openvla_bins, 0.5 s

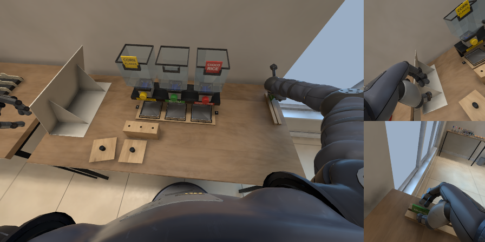R 556 -162 822, 10 11 99, 99 5 -10, 22, tips 15 29 125, 24 65 125, 6 66 125, -10 41 66, -21 39 60. L -461 -10 386, 0 29 96, -1 96 -29, 18, tips 15 -30 124, 23 -63 125, 6 -64 125, -10 -40 66, -21 -39 60. Base. Camera 1406, 0 -52 -85

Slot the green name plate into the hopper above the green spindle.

128 128 128 128 128 128 12 128 136 128 128 122 128 128 121 128 128 128 128 128 128 128 128 128 128 128 128 128 48 128 128 128 128 128 128 128 128 128 128 128 128 128 128 128 128 128 128
